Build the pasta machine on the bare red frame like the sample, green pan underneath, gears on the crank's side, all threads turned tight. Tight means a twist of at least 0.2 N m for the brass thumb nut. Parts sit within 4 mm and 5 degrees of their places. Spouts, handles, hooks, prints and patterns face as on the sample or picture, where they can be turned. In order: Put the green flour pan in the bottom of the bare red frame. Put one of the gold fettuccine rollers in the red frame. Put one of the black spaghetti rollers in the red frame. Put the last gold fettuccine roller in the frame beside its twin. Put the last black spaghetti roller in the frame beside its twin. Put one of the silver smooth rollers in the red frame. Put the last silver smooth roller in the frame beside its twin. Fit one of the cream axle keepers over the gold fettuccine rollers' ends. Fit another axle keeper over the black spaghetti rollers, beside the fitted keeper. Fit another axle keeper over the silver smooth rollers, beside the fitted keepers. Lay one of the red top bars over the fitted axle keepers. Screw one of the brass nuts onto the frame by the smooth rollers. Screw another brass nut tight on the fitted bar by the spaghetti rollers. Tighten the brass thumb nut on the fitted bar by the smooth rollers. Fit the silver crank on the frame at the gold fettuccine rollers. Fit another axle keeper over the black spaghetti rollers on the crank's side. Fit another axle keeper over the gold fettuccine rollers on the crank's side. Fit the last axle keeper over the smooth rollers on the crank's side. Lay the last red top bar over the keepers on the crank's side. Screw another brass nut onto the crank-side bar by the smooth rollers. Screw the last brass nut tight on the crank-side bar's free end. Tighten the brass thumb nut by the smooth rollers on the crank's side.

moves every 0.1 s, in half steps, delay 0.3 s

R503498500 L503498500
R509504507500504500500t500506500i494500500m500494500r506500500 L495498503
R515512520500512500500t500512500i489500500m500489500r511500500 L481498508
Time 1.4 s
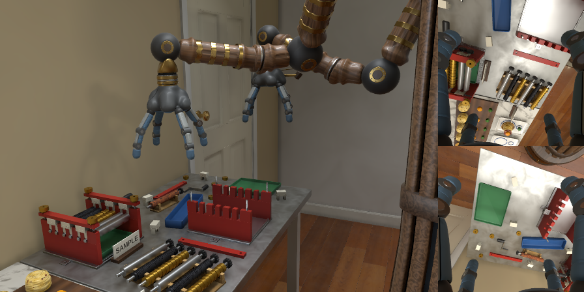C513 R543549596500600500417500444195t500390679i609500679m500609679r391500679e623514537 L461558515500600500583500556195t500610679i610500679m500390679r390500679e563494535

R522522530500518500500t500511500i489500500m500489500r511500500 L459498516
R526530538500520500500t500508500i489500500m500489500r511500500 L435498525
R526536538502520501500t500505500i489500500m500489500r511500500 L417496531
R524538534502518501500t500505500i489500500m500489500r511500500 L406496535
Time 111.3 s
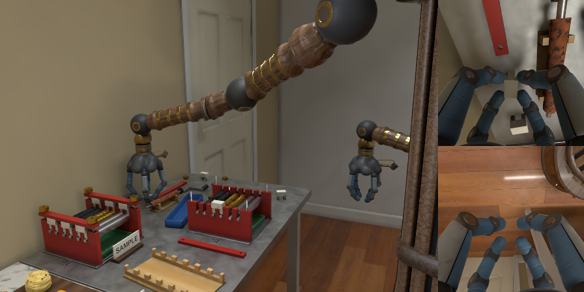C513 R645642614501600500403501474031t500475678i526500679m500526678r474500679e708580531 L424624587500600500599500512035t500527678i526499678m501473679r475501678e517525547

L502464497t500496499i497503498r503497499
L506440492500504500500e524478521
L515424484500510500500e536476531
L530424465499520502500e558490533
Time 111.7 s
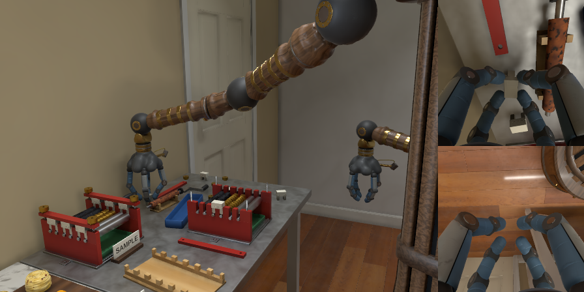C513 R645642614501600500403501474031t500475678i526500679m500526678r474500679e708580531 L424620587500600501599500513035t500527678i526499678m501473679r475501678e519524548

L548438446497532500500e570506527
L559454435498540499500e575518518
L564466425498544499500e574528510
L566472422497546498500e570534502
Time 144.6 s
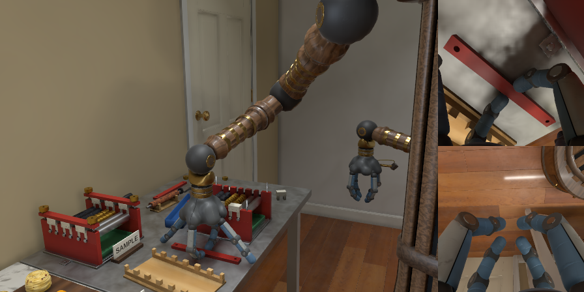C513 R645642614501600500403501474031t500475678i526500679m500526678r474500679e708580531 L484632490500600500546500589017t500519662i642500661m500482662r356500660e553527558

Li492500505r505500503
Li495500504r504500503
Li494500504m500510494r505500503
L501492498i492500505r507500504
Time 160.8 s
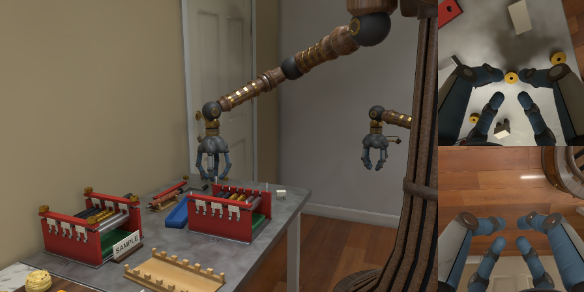C513 R699642720501600501404501473031t500475678i526500679m500526678r474500679e762580637 L489622634500600500519500598041t500530679i530500679m500469679r470500679e580510663

L501516498
L500508497
hold
hold
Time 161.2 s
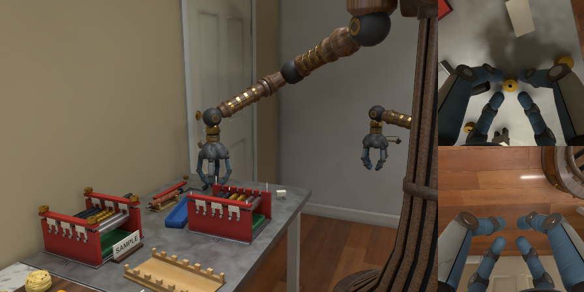C513 R699642720501600501404501473031t500475678i526500679m500526678r474500679e762580637 L489628634500600500519500598041t500530679i530500679m500469679r470500679e579513661

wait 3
L502496501
hold
L501498498
hold
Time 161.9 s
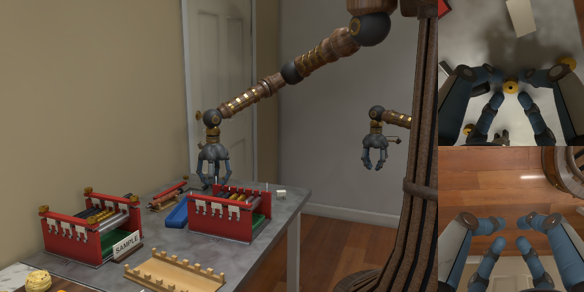C513 R699642720501600501404501473031t500475678i526500679m500526678r474500679e762580637 L489628634500600500519500598041t500530679i530500679m500469679r470500679e579513661

hold
Lt500497500i497500500m500502500r503500500
Lt500492500i492500500m500508500r509500500
Lt500488500i488500500m500512500r512500500
Lt500494500i494500500m500506500r505500500
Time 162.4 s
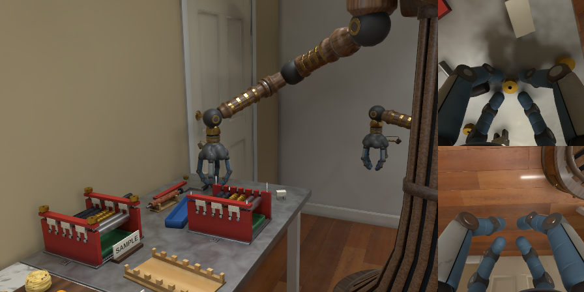C513 R699642720501600501404501473031t500475678i526500679m500526678r474500679e762580637 L489628634500600500519500598041t500530679i530500679m500470679r470500679e580513661

Lt500496498i493500497m500506497r507500497
Lt500494496i489500494m500510494r510500494
Lt500491495i485500492m500514492r515500492
Lt500493496i489500494m500511495r511500494
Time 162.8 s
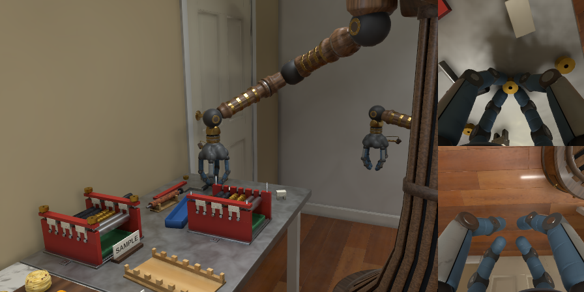C513 R699642720501600501404501473031t500475678i526500679m500526678r474500679e762580637 L489628634500600500519500598023t500521679i522500679m500478679r479500679e580513661

Lt500495498i491500496m500508497r508500497
hold
Lr508500496
hold
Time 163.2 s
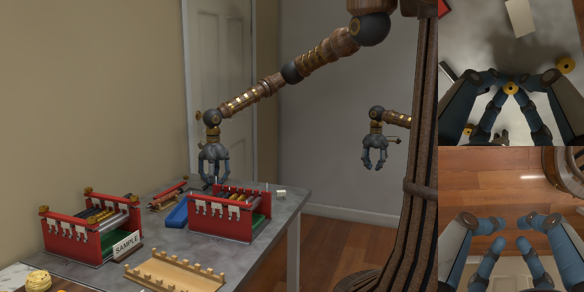C513 R699642720501600501404501473031t500475678i526500679m500526678r474500679e762580637 L489628634500600500519500598020t500520678i520500678m500479678r480500678e580513661

L501496498
L501480498e496486505
L501460496e500474510
L501436488500494500500e502462514
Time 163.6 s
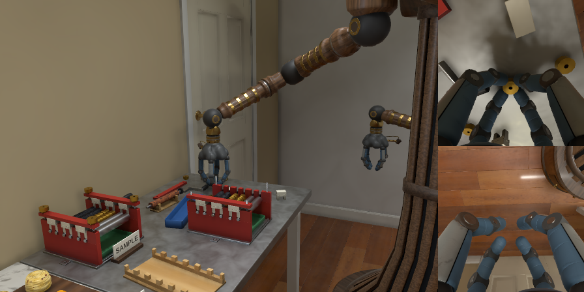C513 R699642720501600501404501473031t500475678i526500679m500526678r474500679e762580637 L489628634500600500519500598021t500520678i520500679m500479678r480500678e580513661

L506416477500486500500e500454516
L510414455501470498500t500494497i489500495m501509495r510500495e497450513
L514426430501454498500t500493496i488500493m501511494r511500494e485454506
L516446408498442499500t500492495i487499492m500512493r513500493e476462499
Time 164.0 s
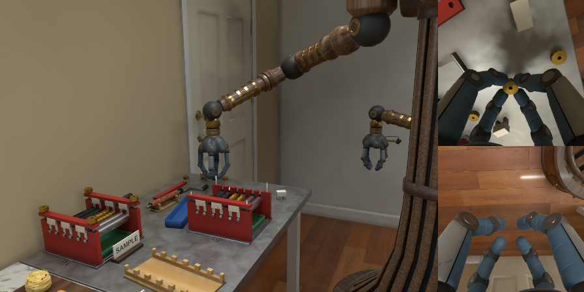C513 R699642720501600500404501473031t500475678i526500679m500526678r474500679e762580637 L489615632499600500514500599021t500520678i520500679m500479678r480500678e580505665

L519464398498436499500e468470492
L520474394500432497500t500492496i487499493
L521478392500430497500
L520478394498430499500
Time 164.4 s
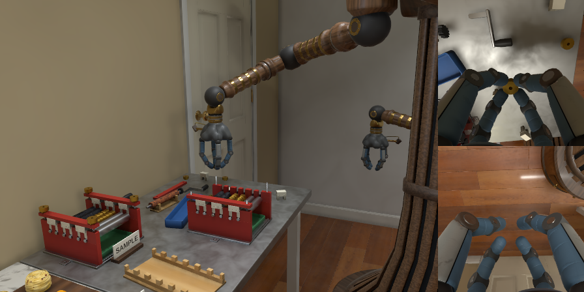C513 R699642720501600500404501473031t500475678i526500679m500526678r474500679e762580637 L493602613499600500472499596020t500519677i520500678m500480678r481500678e576496665

L520478394498430499500e449480475
L521480392500432500500e442476470
L521480392500432500500
L521478392498430499500
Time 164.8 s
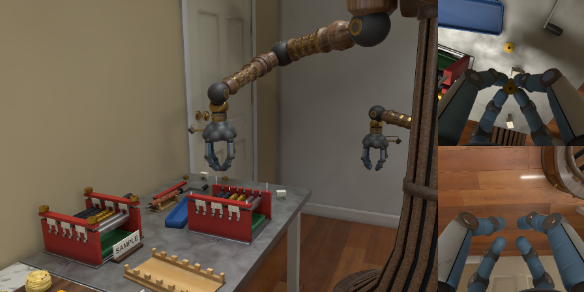C513 R699642720501600500404501473031t500475678i526500679m500526678r474500679e762580637 L498597590500600501426500568020t500519678i520500678m500480678r481500678e565492660

L521476392498430499500
L522478395498432499500e434482445
L522478395498432499500
L522478395500432500500
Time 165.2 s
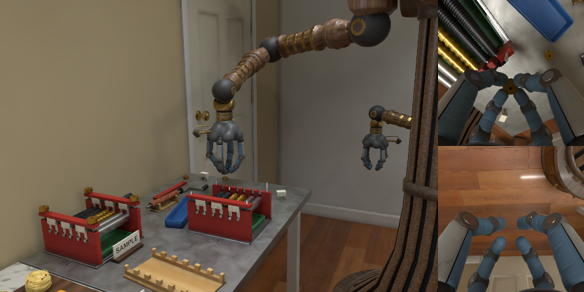C513 R699642720501600501404501473031t500475678i526500679m500526678r474500679e762580637 L502593566500600501402500520020t500519678i520500678m500480678r481500678e551488651

L523478393500430500500
L522478395498430499500e439484426
L520478394498432499500e441482423
L523476393500432500500e445488418
